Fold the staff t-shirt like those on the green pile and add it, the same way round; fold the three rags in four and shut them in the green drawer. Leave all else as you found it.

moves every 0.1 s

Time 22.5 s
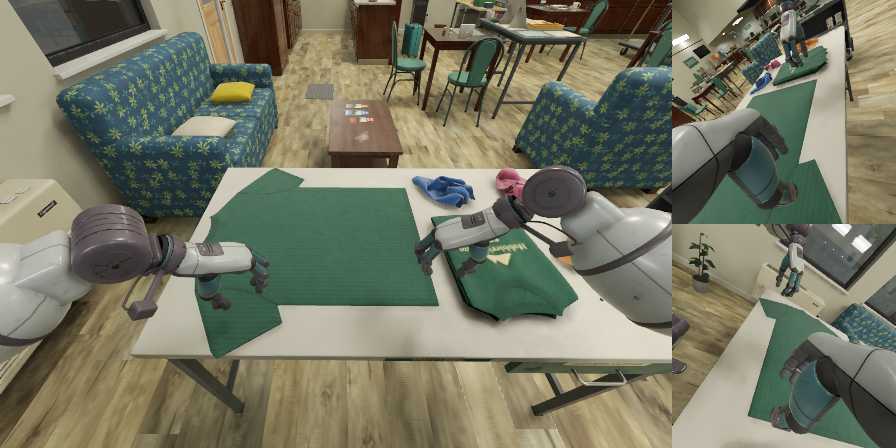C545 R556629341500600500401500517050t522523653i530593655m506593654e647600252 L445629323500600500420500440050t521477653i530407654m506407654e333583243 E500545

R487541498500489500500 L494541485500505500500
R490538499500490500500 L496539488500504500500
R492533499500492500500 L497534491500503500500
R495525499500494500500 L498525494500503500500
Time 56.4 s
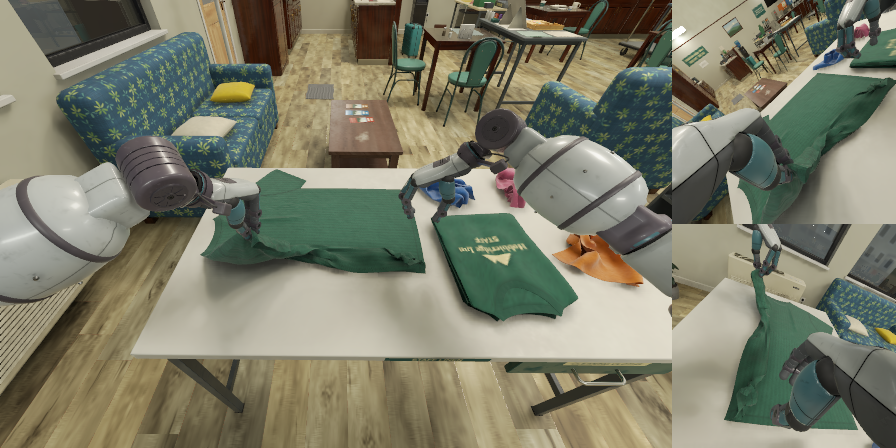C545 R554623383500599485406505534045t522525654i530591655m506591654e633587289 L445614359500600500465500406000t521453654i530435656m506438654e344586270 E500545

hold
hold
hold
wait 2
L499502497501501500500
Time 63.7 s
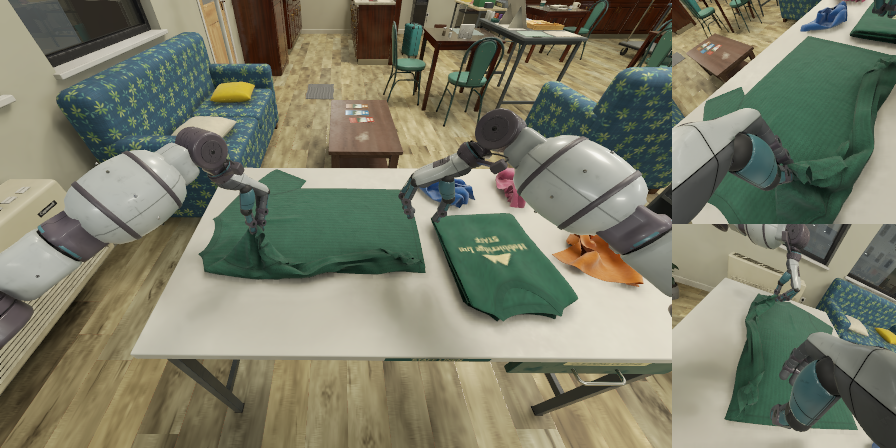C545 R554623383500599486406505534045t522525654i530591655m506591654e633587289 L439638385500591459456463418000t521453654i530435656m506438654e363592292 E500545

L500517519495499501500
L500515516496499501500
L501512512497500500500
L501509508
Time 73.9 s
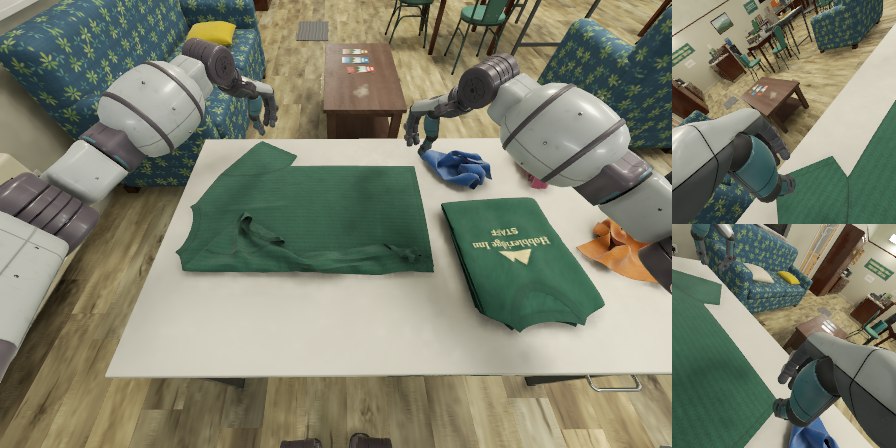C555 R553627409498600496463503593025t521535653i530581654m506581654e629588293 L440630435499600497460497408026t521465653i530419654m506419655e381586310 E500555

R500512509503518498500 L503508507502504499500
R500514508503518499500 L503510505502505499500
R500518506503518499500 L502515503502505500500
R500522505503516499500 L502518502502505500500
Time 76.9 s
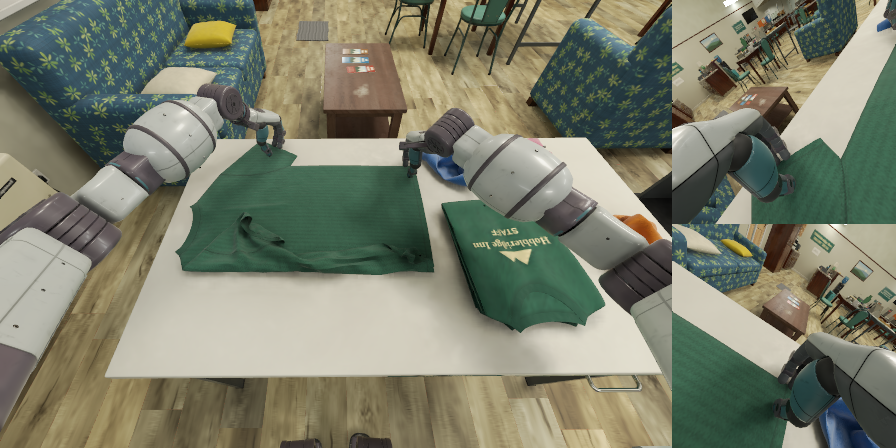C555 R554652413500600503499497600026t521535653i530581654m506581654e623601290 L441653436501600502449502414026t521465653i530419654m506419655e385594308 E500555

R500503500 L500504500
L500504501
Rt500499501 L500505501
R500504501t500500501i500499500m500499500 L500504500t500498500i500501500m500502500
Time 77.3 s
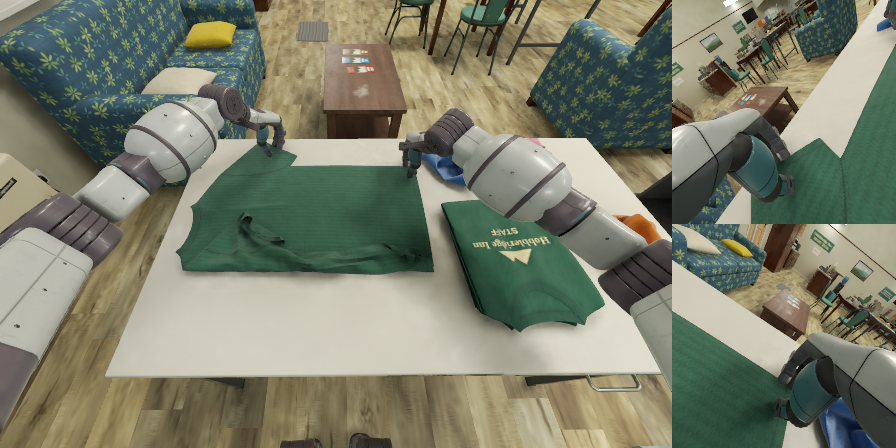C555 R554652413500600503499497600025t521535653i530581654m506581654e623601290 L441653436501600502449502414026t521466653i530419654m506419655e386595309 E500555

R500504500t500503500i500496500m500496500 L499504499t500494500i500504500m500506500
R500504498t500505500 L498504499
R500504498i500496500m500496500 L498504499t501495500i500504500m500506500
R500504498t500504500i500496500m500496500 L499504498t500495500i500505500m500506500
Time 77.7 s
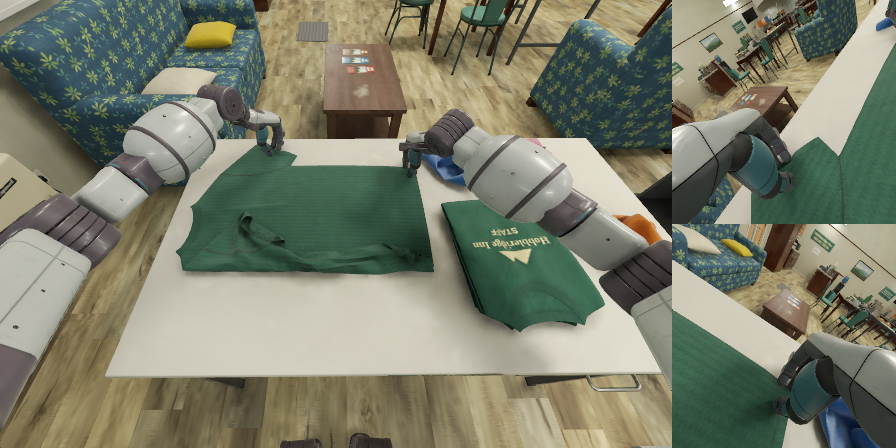C555 R554652412500600502499498600018t521539653i530577654m506577654e623601290 L441653436501600502449502414016t521461653i530423654m506425655e385595309 E500555

R500503498t500504500i500496500m500496500 L499504498t500496500m500506500
R501503498t500504500i500496500m500496500 L499504498t500496500i500505500m500506500
R501503498t500503500i500496500m500495500 L498504498t501495500i500505500m500506500
R500504498t500504500i500495500 L498504498t501495500i500505500m500506500
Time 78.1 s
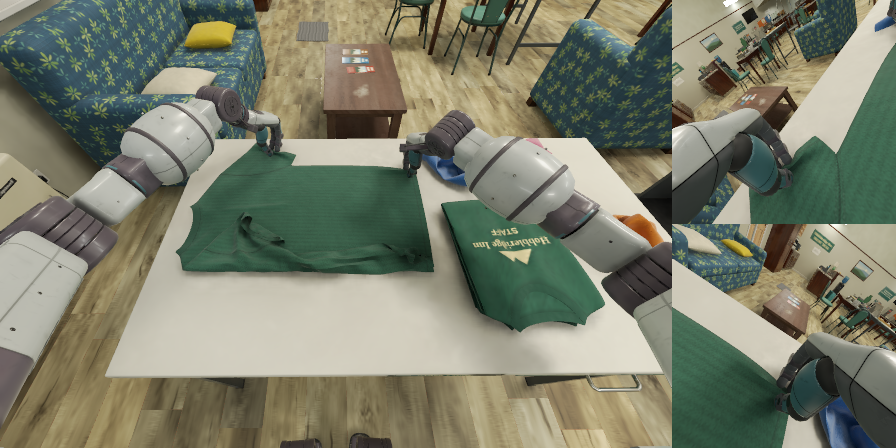C555 R554652411500600503499497600008t521544653i530573655m506572654e624601289 L440653434501600502449502414005t521456653i530428655m506432655e384595307 E500555

R500504498i500495500m500495500 L498504498t501495500i500505500m500506500
R501503498t500503500i500495500m500495500 Lt500495500i500505500m500506500
Rt500503500i500495500m500495500 L499504499t500495500i500505500
R500504500t500503500i500495500m500495500 Lt500494499i500506499
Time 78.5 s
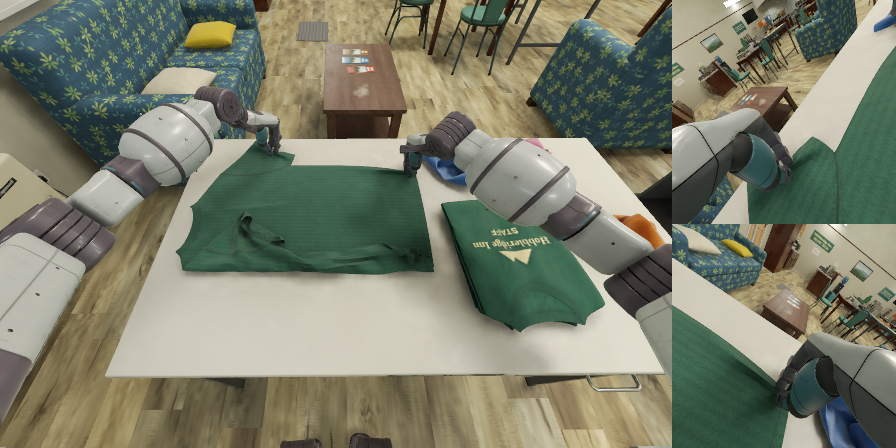C555 R554652410500600503499497600000t521547653i530568655m506567655e624601288 L440653434501600502449503414000t521452654i530433655m506438656e383595307 E500555

Rt500504500i500494499m500495500 L499504500t500497499i500506499m500502499
Rt500503500i500493499m500494500 Lt501491498i500506498m500504498
Rt501506498i500494498m500497498 L499504500t502486495i499509496m501506497
R500505499499500500500t501513496i499490496m501495497 Lt502481494i499511495m501506497
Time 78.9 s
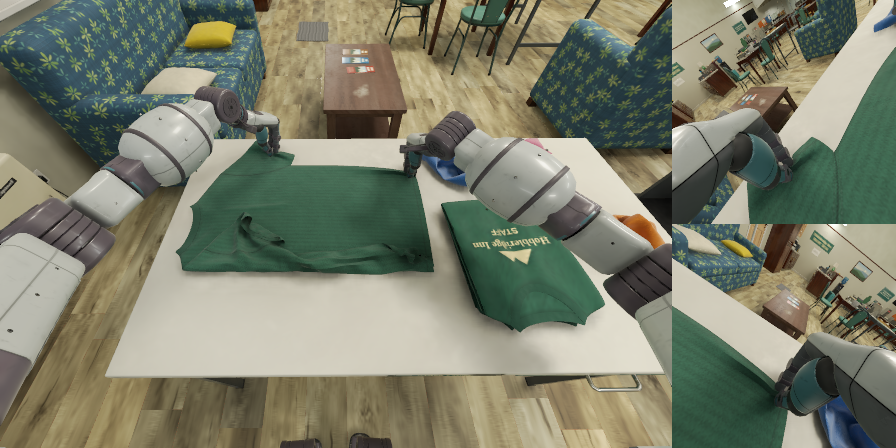C555 R554652410500600503499497600000t521545654i530565656m505564656e624601289 L440653434501600502449503414000t521452654i530433656m505438655e383595307 E500555

Rt502519494i499487495m501494496 Li499512495
R500504500
hold
Rm500494497
L499503500
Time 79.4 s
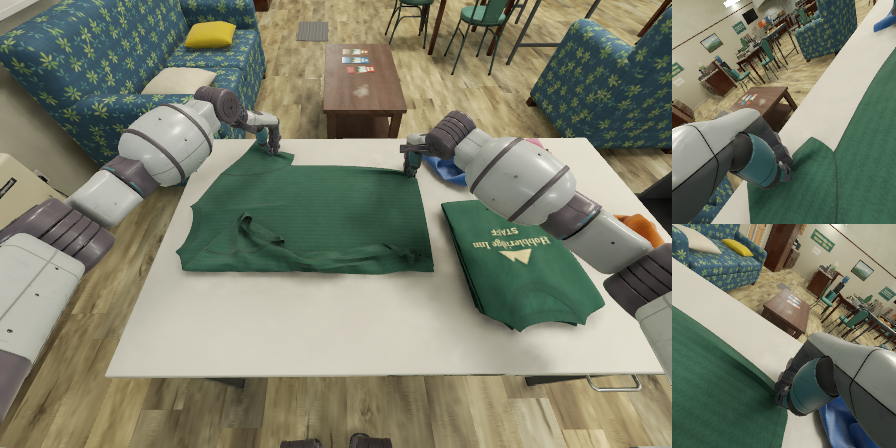C555 R554652410500600502499498600000t521546654i530565656m505564655e624601289 L440653434501600502449503414000t521451654i530433655m506438655e383595307 E500555

R500502499501500500500 L499498497500499500500
R500498497 L499492494501498500500
R500494495502500500500 L499484489502498501500
R499491493503500500500 L500478485502498501500
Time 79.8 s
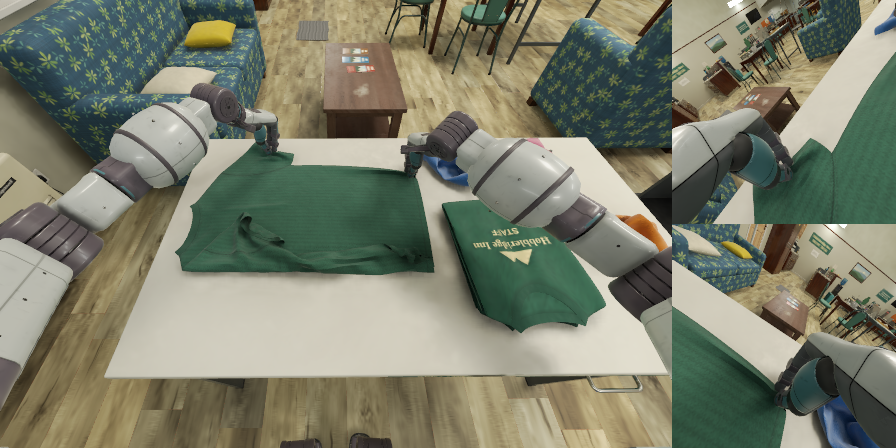C555 R554650408500600505499495600000t521546654i530565656m505563654e625601287 L440648430500600504451504413000t521451654i530433655m506438655e379595303 E500555

R500490492503500500500 L500477483503497500500
R500491492503500500500 L500478482503496500500
R500492492504500500500 L499479482503496500500
R499493492504500500500 L500480482504496499500
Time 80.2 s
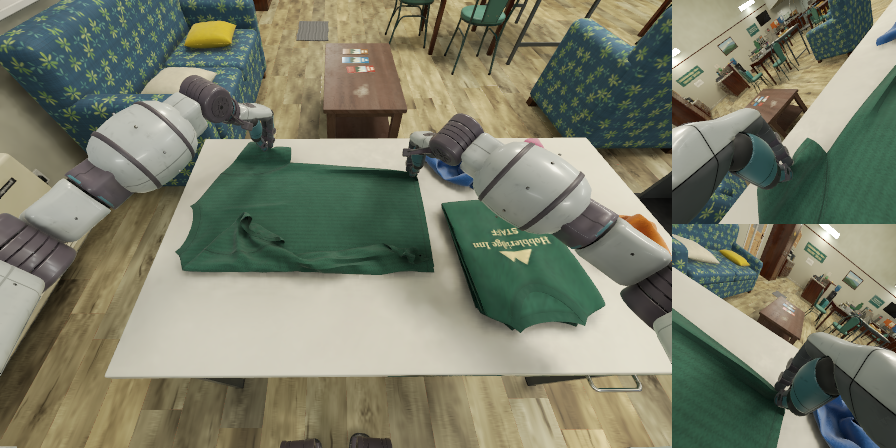C555 R554646405500599510499490599000t521546654i530565656m505563654e628601284 L439638423500600510456509411000t521451654i530433655m506438655e371594298 E500555

R500493491504500500500 L500481481504496499500
R500493491505500500500 L500480480504496499500
R500493492505500500500 L500480480504496499500e483496484
R499494491504500500500 L500482479504496499500e484496484
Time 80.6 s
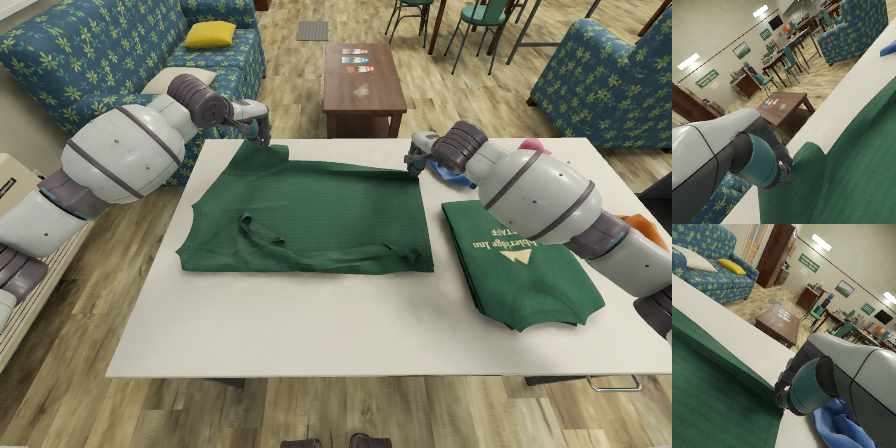C555 R554643402500599517500483599000t521546654i530565656m505563654e631601279 L439630415500599517462516409000t521451654i530433655m506438655e364594291 E500555

R500494491504500500500 L500482479504496499500e485497484
R500495491505500500500 L501484478504496499500
R500496490505500500500 L499484478505496499500
R499496490505500500500 L500485476505495499500
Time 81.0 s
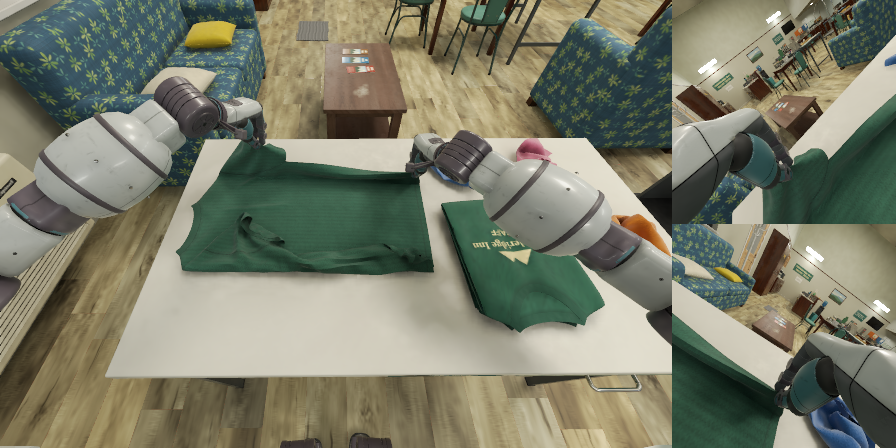C555 R554641398500597524500476597000t521546654i530565656m505563654e634601275 L439622405501597524468523408000t521451654i530433655m506438655e357593283 E500555

R500497489505500500500 L500488475505495499500
R500498488505500500500 L500492473505495499500
R500499488506500500500e508501487 L500498472505494499500
R499501488506500500500 L500503472506494498500
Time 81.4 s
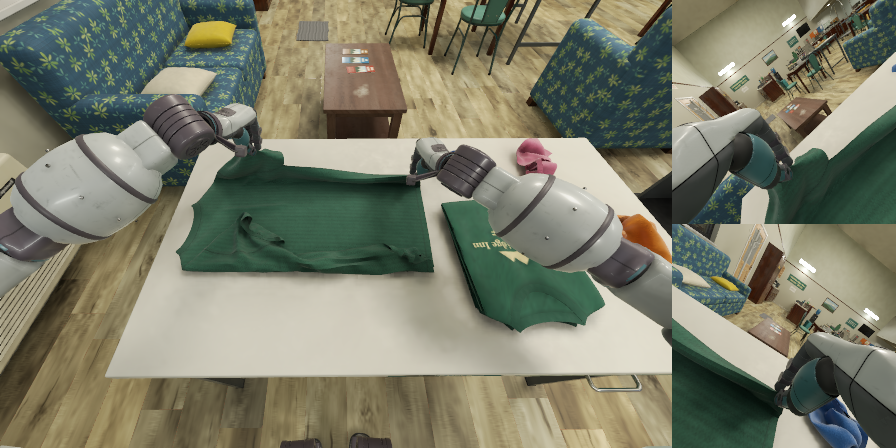C555 R554640393500595532500468595000t521546654i530565656m505563654e637602269 L439619394500595532477531408000t521450654i530433655m506438655e352595274 E500555

R500503489506500500500 L500508473506494498500e490508475
R500503489507500500500 L500511474506494498500
R500504489506500500500 L500514475506495498500
R499505489506500500500 L500516475506495498500
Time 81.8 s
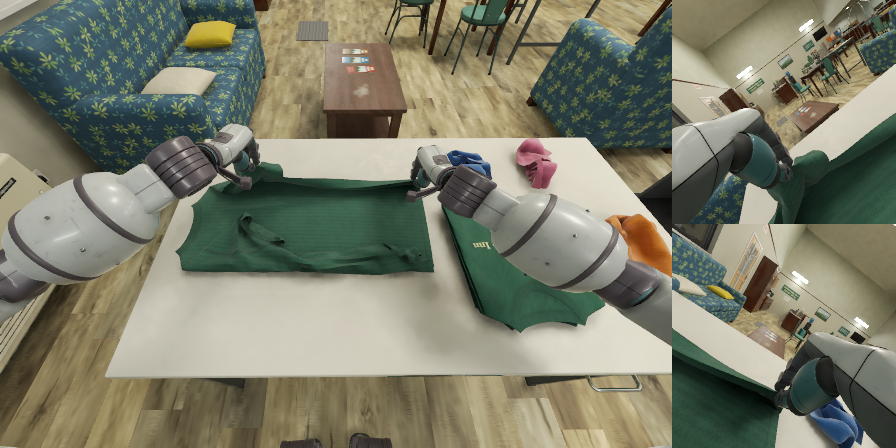C555 R554641389500592540500460592000t521546654i530565656m505563654e639604263 L439623384500592540484539409000t521450654i530433655m506438655e349599263 E500555

R499505490506500500500 L500516476505495498500
R500505490506500500500 L500517476505494498500
R500505490505500500500 L500517476505495498500
R500506490505499500500 L500517476505496498500
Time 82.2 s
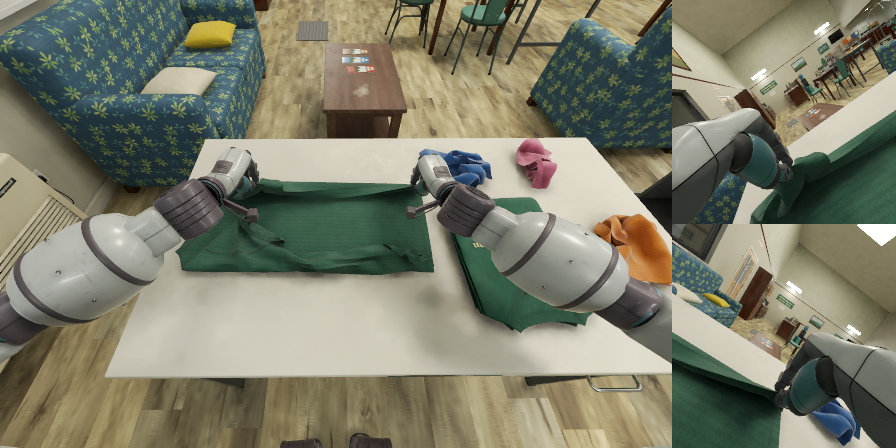C555 R554643385500588548500452588000t521546654i530565656m505563654e640607256 L439630373500588548493548412000t521450654i530433655m506438655e348606251 E500555

R500507491505500500500 L499518477505497499500e499509475
R500507492505500500500 L500519478505497499500e500509476
R500507493504500500500 L500518481504497498500
R500506494503500500500 L500516484503497498500
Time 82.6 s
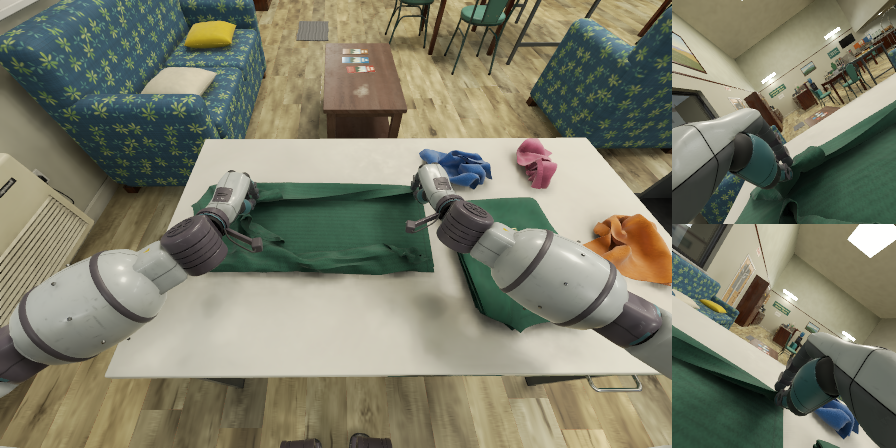C555 R554645382500584554500446584000t521547654i530565656m505563654e640609251 L439638364500584554498554416000t521450654i530433655m506438655e348610241 E500555

R500505495503500500500 L500512489502498499500
R500504497 L500508492502498500500
R500502499501500500500 L500505496
hold
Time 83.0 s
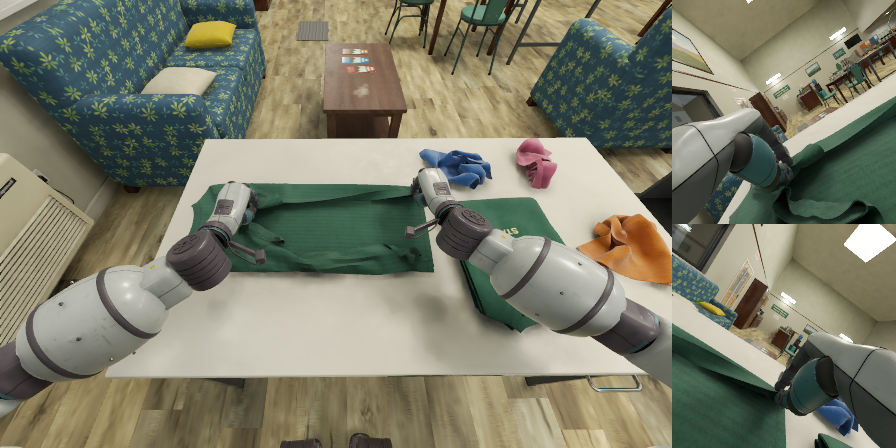C555 R554647381500583556500444583000t521547654i530565656m505563654e640611249 L439640361499583556501556417000t521450654i530433655m506438655e349613236 E500555

hold
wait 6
R500501498501500500500 L500501497501500499500
R500502496502500500500 L500503493502499499500
R499503494503500500500e501501494 L500505489503498499500
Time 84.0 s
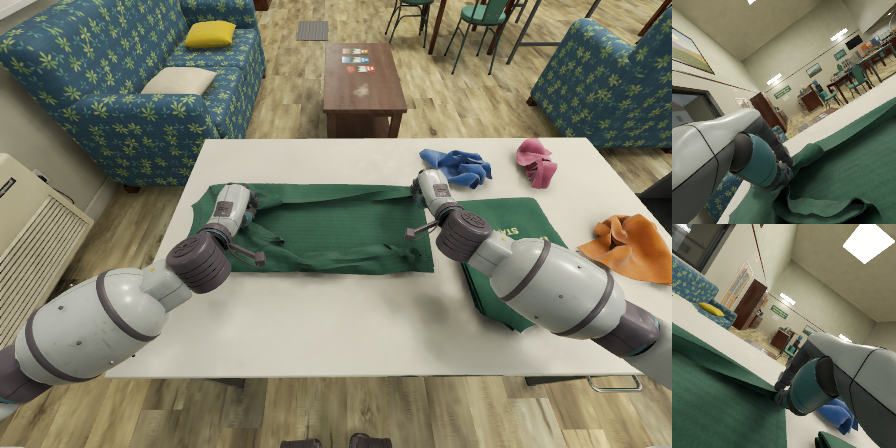C555 R554647380500582557500443582000t521547654i530565656m505563654e640611247 L439641360500582557501557418000t521450654i530433655m506438655e350613234 E500555

R499503493504500500500 L500506487504497498500
R500504493504500500500 L500508487504497498500
R500505493503500500500 L500508487504497498500e503505484
R500504494503500500500 L500506488504498498500e502503486
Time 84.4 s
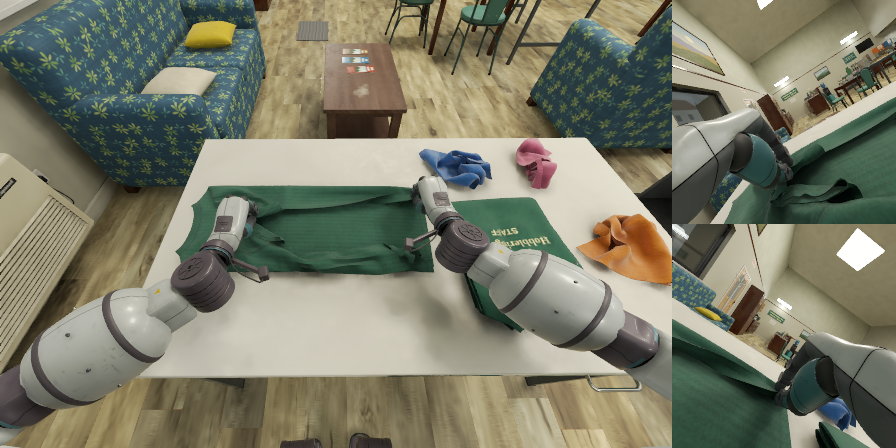C555 R554649378500579561500439579000t521547654i530565656m505563654e640612244 L439644355500579561506561421000t521450654i530433655m506438655e351616227 E500555

R500503495503500500500 L499505490503498499500e502504487
R500503496503500500500 L500505492502498499500
R500501498 L500502495
hold
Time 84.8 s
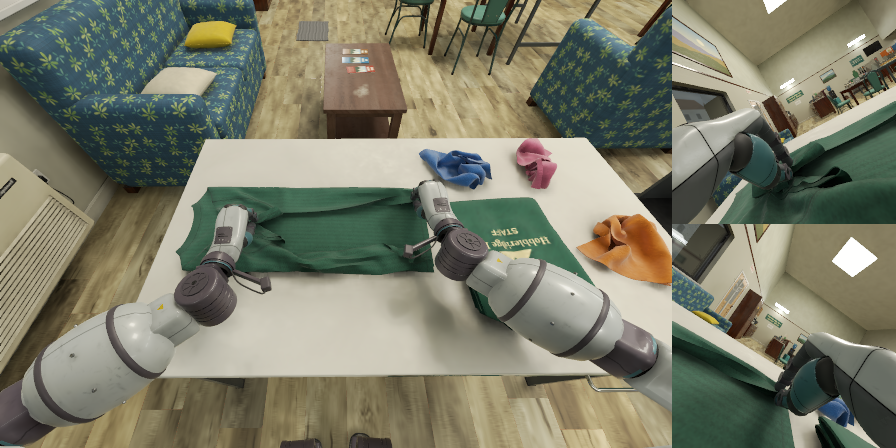C555 R554650376500577564500436577000t521547654i530565656m505563654e639614241 L439645351500577564509564423000t521450654i530433655m506438655e352618222 E500555

hold
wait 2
Rt501515495i499489496m501497498 Lt502486495i499511496m500504497
Rt501505497i499499498m501505499 Lt501497498i500501498m500495499
Rt500493499i499511500m500512500 Lt500509499i500491499m500484500
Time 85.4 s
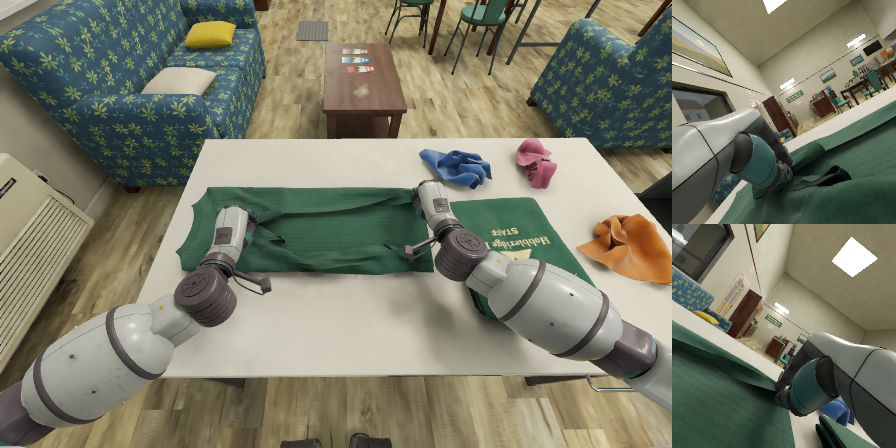C555 R554650376500577564500436577000t521547653i530566655m506566654e639614241 L439646351500577564509564423000t521450653i530432655m506436654e352618222 E500555

Rt500489499i500514499m500516500 Lt500514500i500486501m500487500
Rt500487500i500515499m500513501 Lt500516500i500487500m500486500
Rt500493501i500508500 Lt500508501i500494500
Ri500503500m500502500
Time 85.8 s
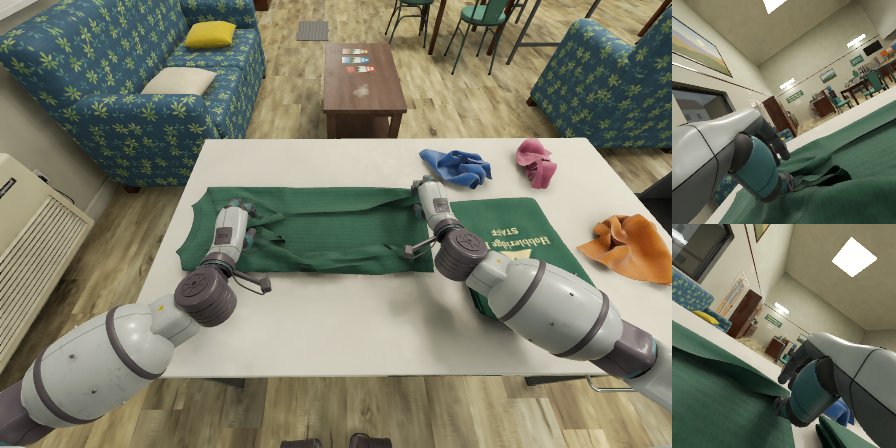C555 R554650376500577564500436577024t521536653i530581655m506581654e639614241 L439645351500577564509564423025t521465653i530419655m506420654e352618222 E500555

Ri500499500 Lm500499500
Ri500499500
hold
Rt500498500
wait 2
R500495496498500500500 L500494495498500500500
R500488491495500500500 L500487490496500500500
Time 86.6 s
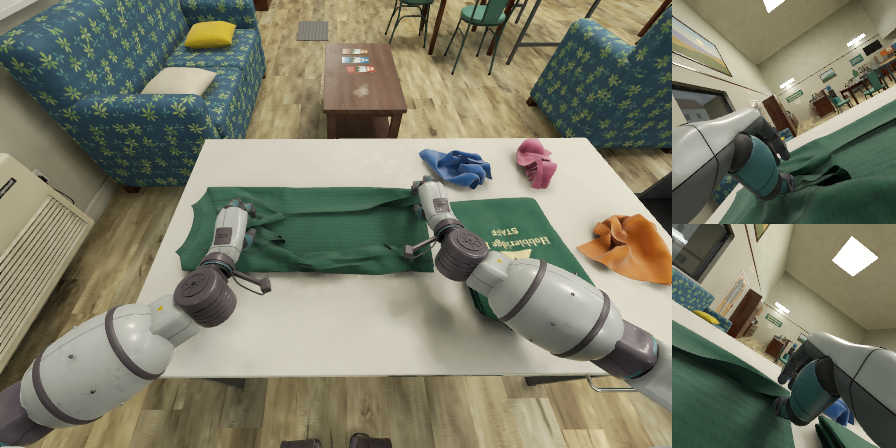C555 R554649375500578563500437578024t521536653i530580655m506580654e640613241 L439645350500578563509563423025t521465654i530419655m506420654e351617222 E500555

R501479487492500500500 L499478486493500500500
R501474486490499500500t500501500 L498475485490501500500
R501472491488497499500t500501500 L497474491488504501500
R500475497487495498500 L497477498487508503500e477463526
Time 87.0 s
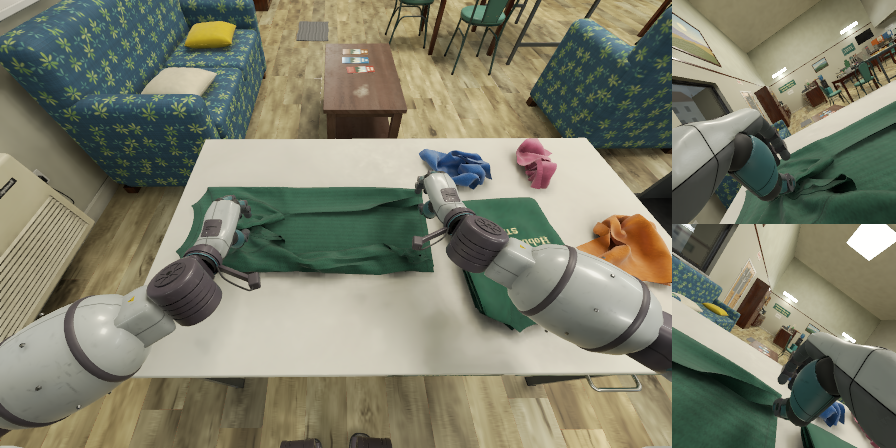C555 R554639370499585552498448585024t521536653i530580655m506580654e646603245 L438635345501585553507552415025t521465654i530419655m506420654e345608227 E500555

R500476501487494498500 L497479502487510504500e477458528
R500478501487494498500 L496480503487511504500e479459525
R499478501487493498500 L496480503487512503500
R498479501486493497500e506474523 L496482502487512503500
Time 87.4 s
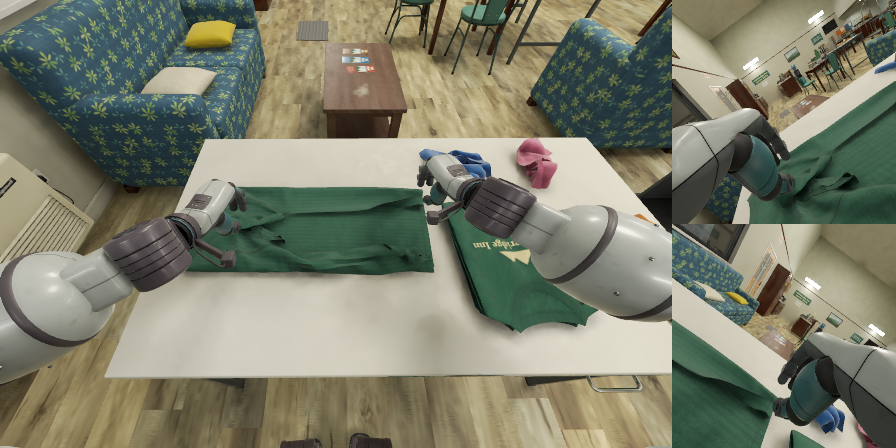C555 R554630369498594535488465593024t521536653i530580655m506580654e651592253 L437627345502594535490535407024t521464654i530420655m506420654e336592237 E500555

R498479502487493497500 L495483503487511503500
R498482502487494498500 L494486504487511503500
R498486501488494499500 L495489504488510503500
R498487501490495499500 L495491503490509503500
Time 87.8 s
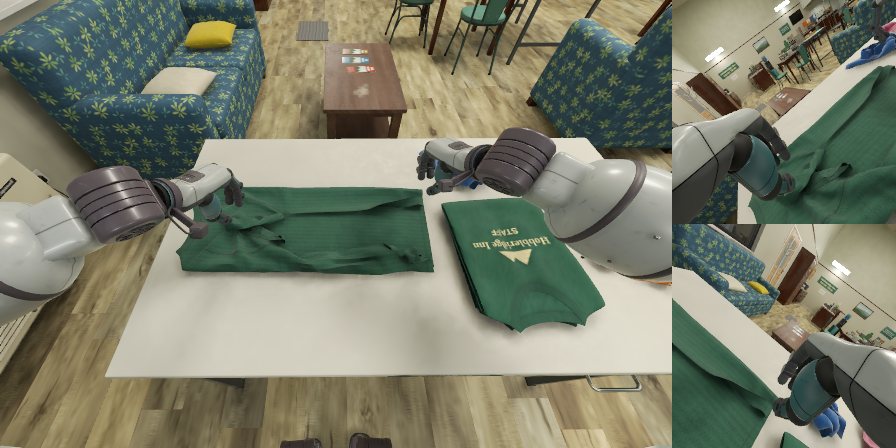C555 R553622369499598517478483596024t521536653i530580655m506580654e651584262 L435621345501598517474517405024t521464654i530419655m506420654e333581244 E500555

R499491501492496499500 L497494502493507502500
R498494501495497499500 L497496502495505501500
R499497501
R500499500499500500500
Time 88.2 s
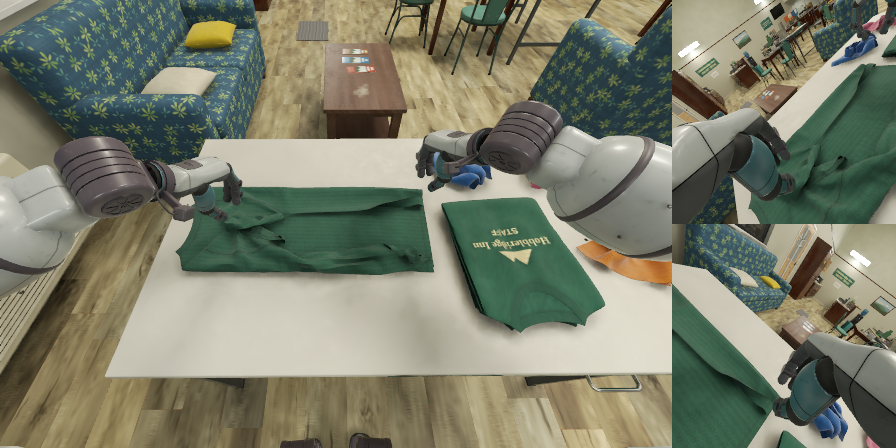C555 R552620369500600509473491596024t521536653i530580655m506580654e650582266 L434620345500600510466509406024t521464654i530419655m506420654e333578247 E500555

hold
R500500500
R500500501500499500500t500498500i500502500m500502500 L502500500t500501499m500499500
R500500502500497500500t500497500i500503500m500503500 L511500499499503500500t500503499i500497500m500497500
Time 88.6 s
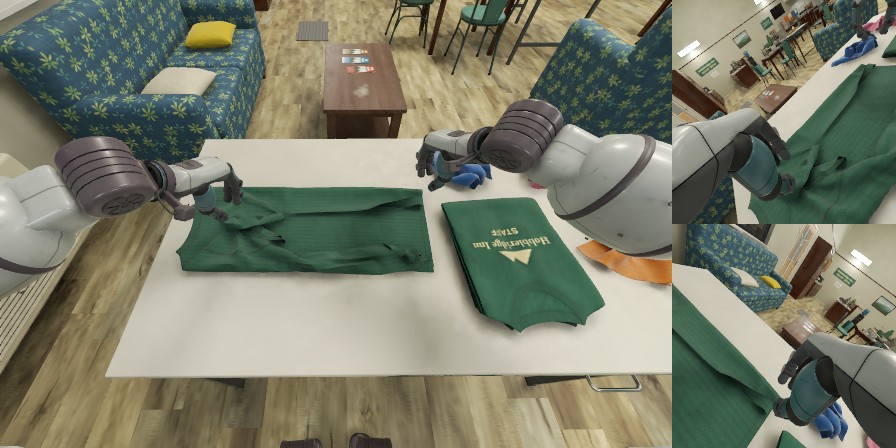C555 R552620369500600509472491596025t521535653i530581655m506581654e650582266 L434620345500600509466509406025t521465653i530419655m506419654e333578247 E500555

R501500504499495500500 L522500497499506500500
R501501506499492500500 L534500496499509500500t500502500
R501501507499489500500 L542500495499511501500
R502501507499488500500 L546500494499512501500
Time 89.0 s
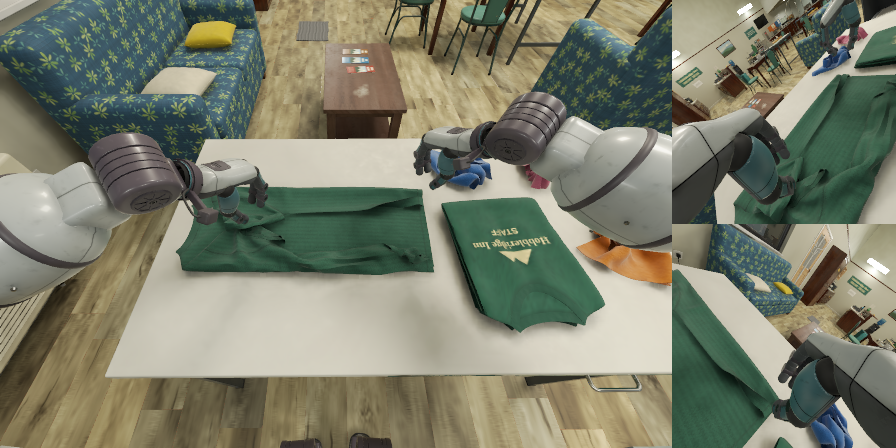C555 R553620371499600507460493591030t521533653i530583655m506583654e650581267 L450620343501600508453507412030t521467653i530417655m506417654e339587255 E500555

R502501507499488500500 L547500493499512500500
R502501507499488499500 L547501493499512500500e526521532
R501501507499487499500 L546501494499513500500
R501502507499487500500 L546501494499513500500
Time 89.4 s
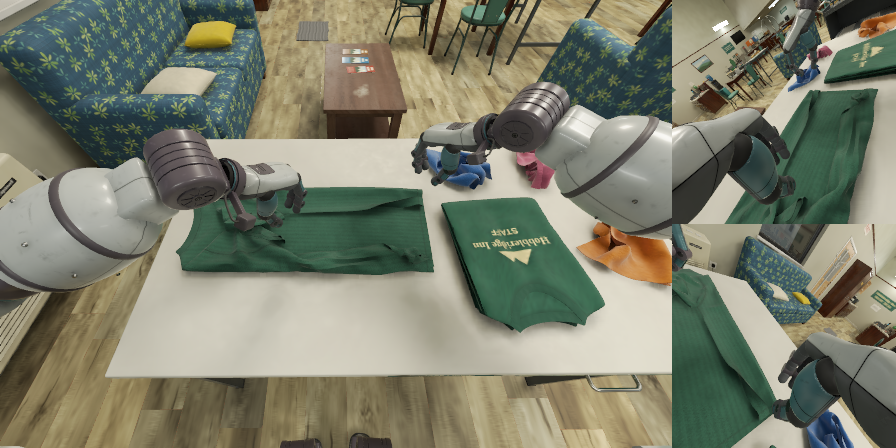C555 R553620374499600506443495582030t521533653i530583655m506583654e650579269 L470620340501600506437506422030t521467653i530417655m506417654e350597269 E500555

R502503507499487500500 L546502494499513501500
R502503507499487500500 L547502494499514501500
R502503507498486500500 L547502494498514500500
R502503507498486500500 L546502494498514500500
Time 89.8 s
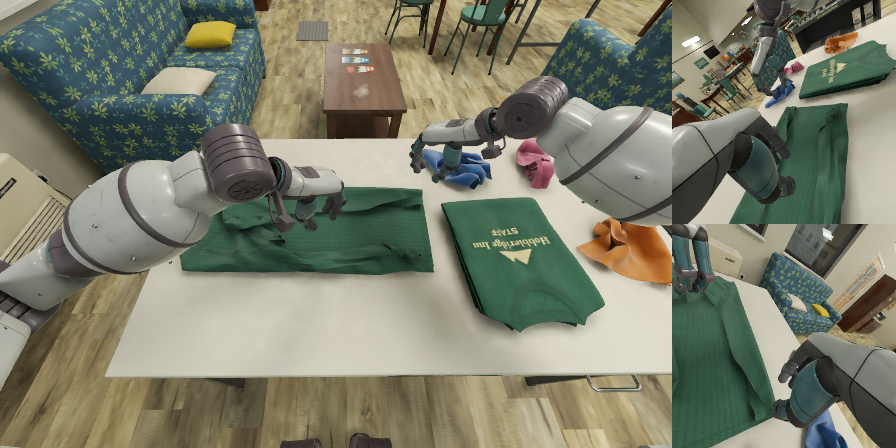C555 R554621377499600504427496569030t521533653i530583655m506583654e648579271 L490621338501600504423503436030t521467653i530417655m506417654e365604283 E500555

R502503507499486499500 L545502494499514500500
R502504506499486499500 L546503494499514500500
R502504507498486499500 L546503494499514500500
R502505507498486500500 L546504494498515500500
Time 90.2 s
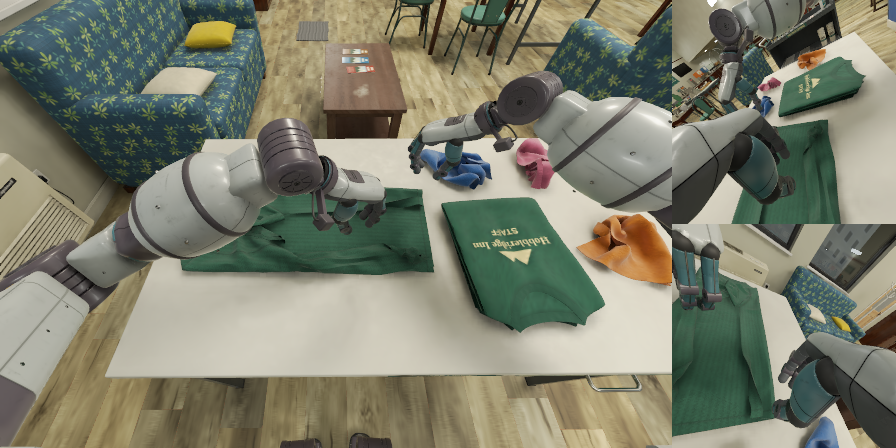C555 R555623380499600502415499552030t521533653i530583655m506583654e645580276 L509622335500600502411501454030t521467653i530417655m506417654e381609295 E500555

R501506507499485500500e492501513 L546504494498515500500e537502525
R502507506499485499500 L546505494499515500500
R502507506499485499500 L546506494499514500500
R502513506499484500500 L543512494499513499500
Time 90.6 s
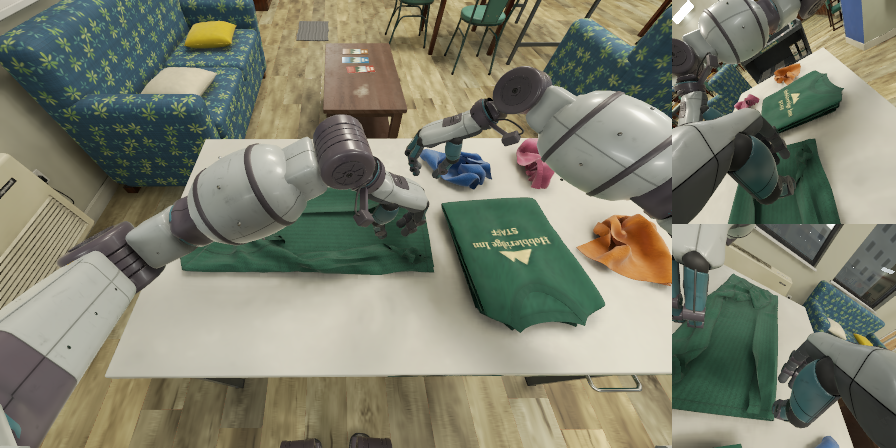C555 R555626382500600500405499531030t521533653i530583655m506583654e641581282 L529625332500600500403500474030t521467653i530417655m506417654e398609305 E500555

R503519506499483501500 L540518495500511498500
R502525505499484501500 L537525496501510498500
R502527504500485500500 L534530495501509499500
R502527503500487500500 L529530496500507499500
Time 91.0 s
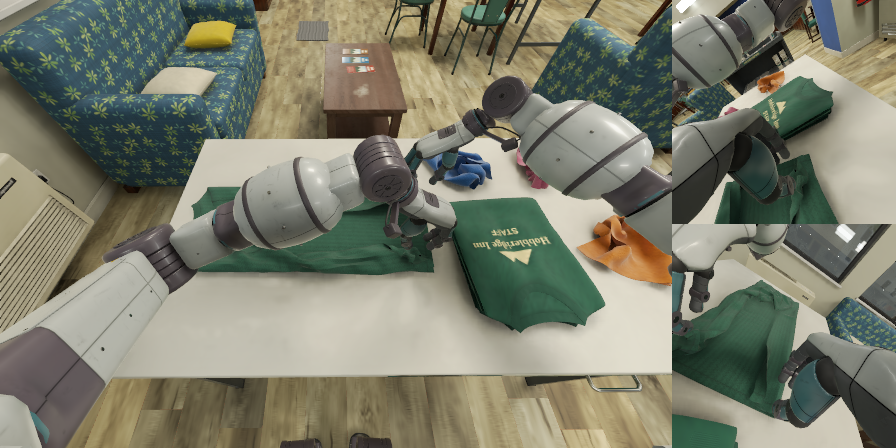C555 R556637384498600500400498508030t521533653i530583655m506583654e636586286 L545636330501600500401501489030t521467653i530417655m506417654e412614307 E500555

R501524503500489500500 L524526497500506498500
R501519502500491500500 L517520498500505499500
R500512501500494500500 L511514499501504499500
R501506501500497500500 L506507499
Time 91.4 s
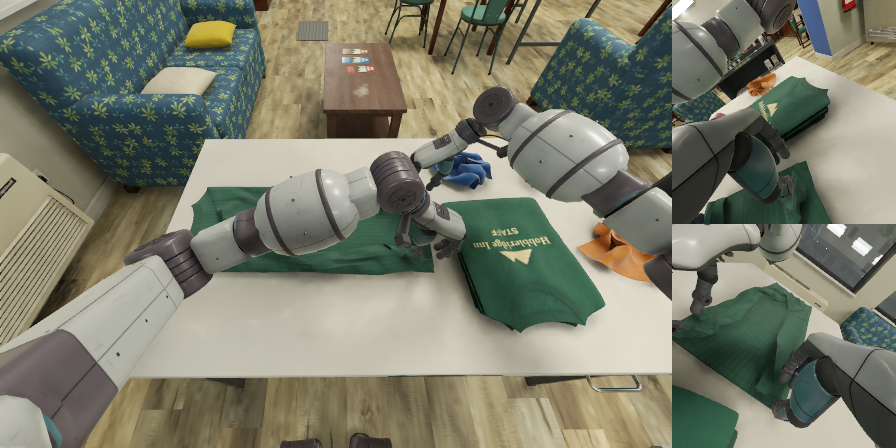C555 R556644385497600499400497496030t521533653i530583655m506583654e631590289 L552644330502600500400502496030t521467653i530417655m506417654e418617307 E500555

hold
hold
hold
R499502500 L500503500499500501500
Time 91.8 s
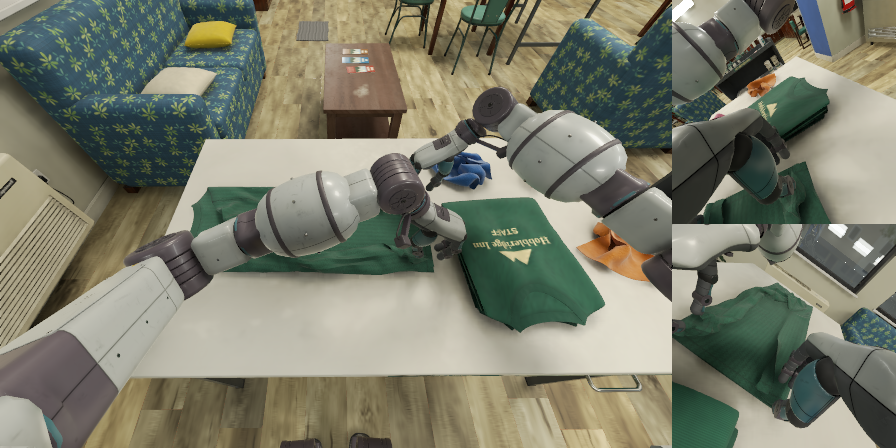C555 R557644385497600499400497496030t521533653i530583655m506583654e631590290 L552644330502600500400502496030t521467653i530417655m506417654e418617306 E500555

R498505500 L500506499
R497509500501500501500 L500508498500500502500
R496510500501500502500 L500509498500500503500
R496510500500500502500e498503500 L500509499500500503500
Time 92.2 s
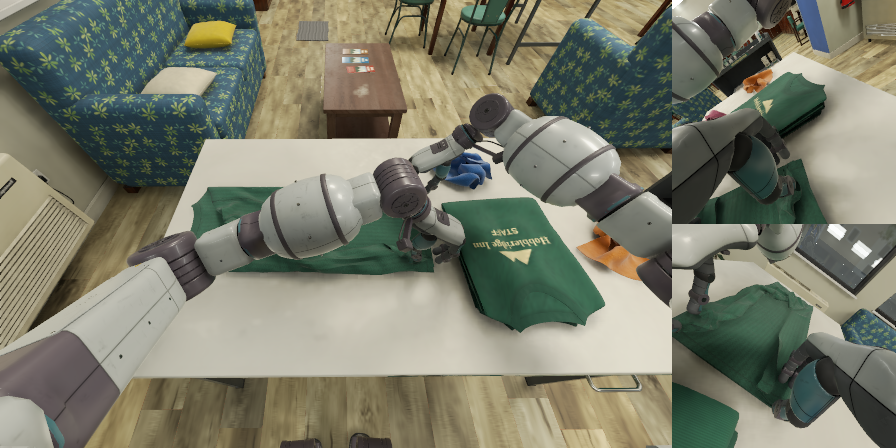C555 R555648385496600500400496496030t521533653i530583655m506583654e630592289 L552648329499600499400499496030t521467653i530417655m506417654e419618306 E500555

R497509501 L500508499500500502500
R498506501500500501500 L500507499500500502500
R499505500 L500505499
R500502500
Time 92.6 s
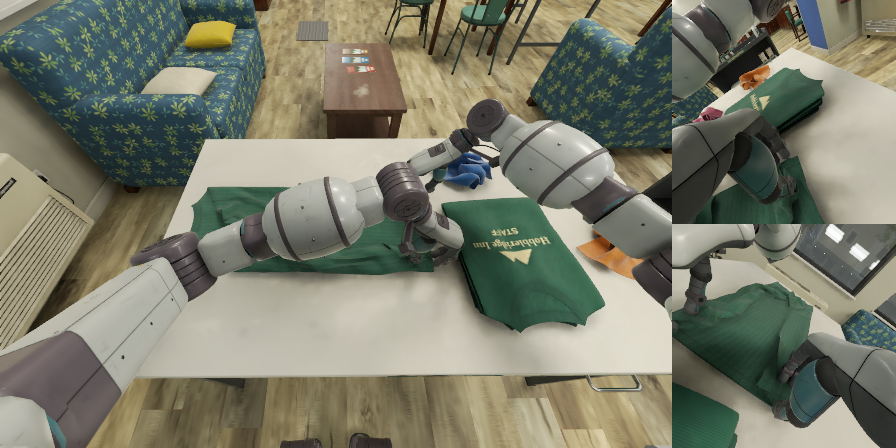C555 R554651385494600500400494496030t521533653i530583655m506583654e629592289 L552650328497600499400497496030t521467653i530417655m506417654e420618306 E500555

hold
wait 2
R500501500 L500501500
R500502500 L500502500
R500503500 L500503500
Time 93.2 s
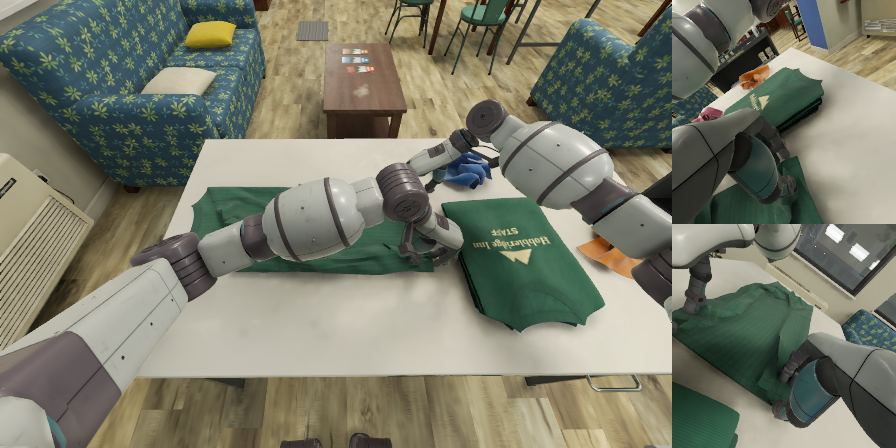C555 R554651385494600500400494496030t521533653i530583655m506583654e629593289 L552651328497600499400497496030t521467653i530417655m506417654e420618306 E500555

R500504500 L500504500
R500504500m500500501 L500504500
L500503500t501500500
R500502500 L500503500
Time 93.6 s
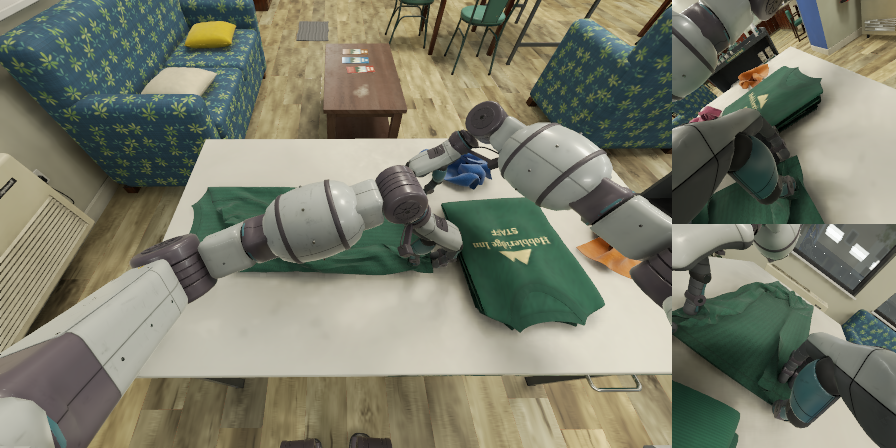C555 R554652386494600500400494496029t521533653i530583655m506583655e629593289 L552652328497600499400497496030t521467653i530417655m506417654e420619306 E500555

Rt500499500 L500503500
R500503500 L500503500
L500504500
R500503500
Lt501500501
R500504500t500503500i500497500m500496500 L500503501t501498501i500504500m500503501
R498503500t500504500i500495500m500494500 L498503501t501496500i500506500m500504500
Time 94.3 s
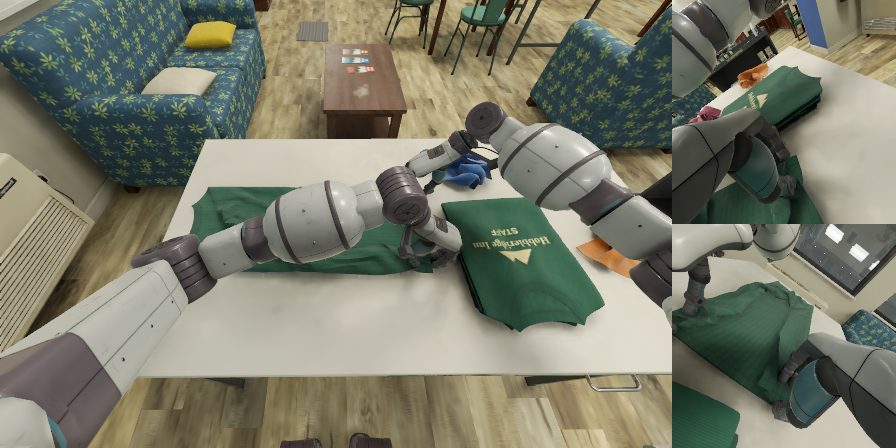C555 R554652386494600500400494496029t521533653i530582655m506582655e629593290 L552653329496600500400496496029t521467653i530417655m506417654e420619306 E500555

R497503500t500504500 L497503500t500494500m500505500
R497504500t500504500i500495500m500494500 L497503500t500494500i500506500m500505500
R498503500t500504500i500495500m500494500 L497503501i500506500m500505500
R498503500t500504500i500495500m500494500 L497503501t501495500i500506500m500505500
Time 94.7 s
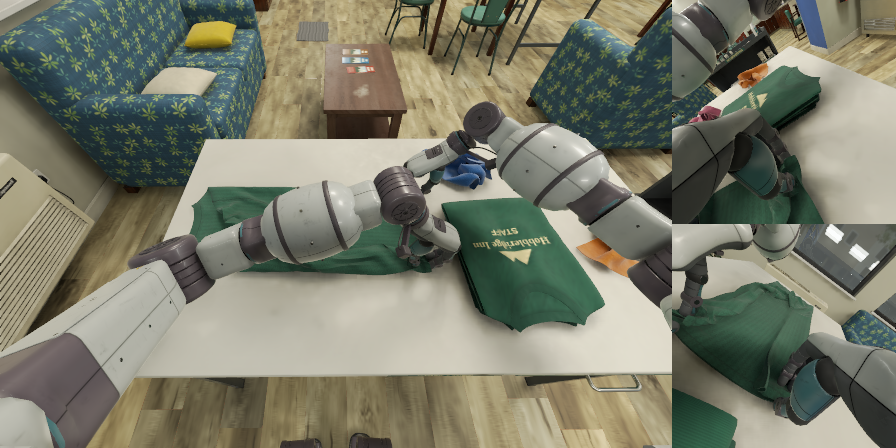C555 R553652386494600500400494496017t521538653i530576655m506576655e629594290 L551653328496600500400496496018t521462654i530424655m506423655e419619306 E500555

R498504500t500504500i500495500m500494500 L497503501t501494500i500507500m500505500
R497504500t500504500i500495500m500494500 L497503501t501494500i500507500m500505500
R497503500t500505500i500495500m500494500 L496503501t500494500i500507500m500505500
R498503500t500505500i500495500m500494500 L496504500t500493499i500508499m500506499
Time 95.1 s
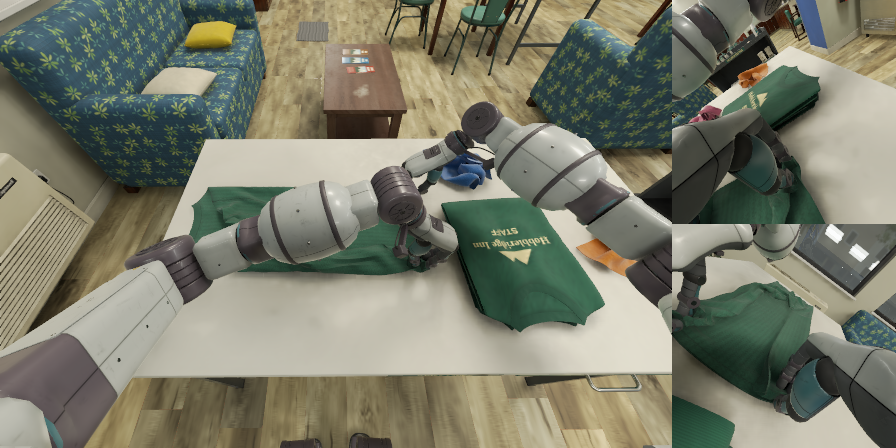C555 R551652386494600500400494496008t521541653i530570655m506569655e628594290 L549652328496600500400496496006t521457654i530431656m506429655e418619305 E500555

R499504500t500506500i500495500m500494500 Lt500493500i500508499m500506500
Rt500507500i500494500m500494500 L499503501t500494500m500506500
R500504500t500503499i500494499m500499499 Lt501499499i500503499m500506500
Rt500505499i500494499m500497499 Lm500507499
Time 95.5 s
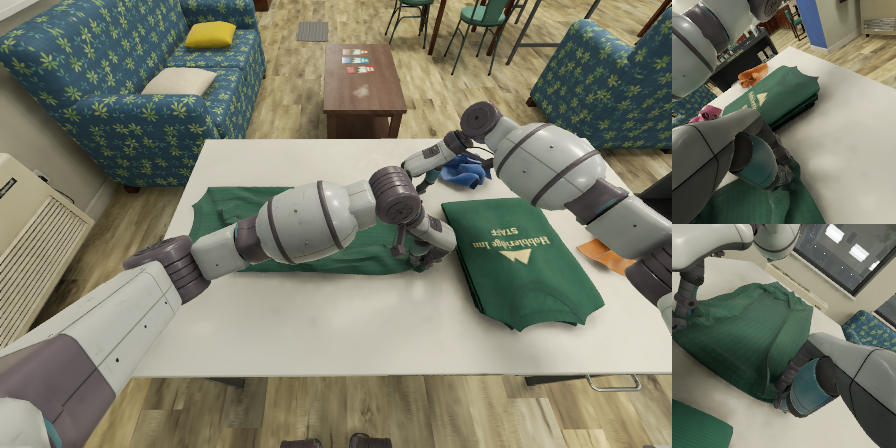C555 R551651386494600500400494496003t522542655i530566656m505566656e628594290 L549652328497600500400497496000t521454655i530434656m506434656e417619305 E500555

Rt500512497i500493498m501495498 Lt501488497i499509497m500504498
Rt501519495i500490496m501492497 Lt501481495i499512496m501504497
Rt502523493i499487495m501491497 Lt502477493i499515494m501504496
Rm500491496 Lt502478493
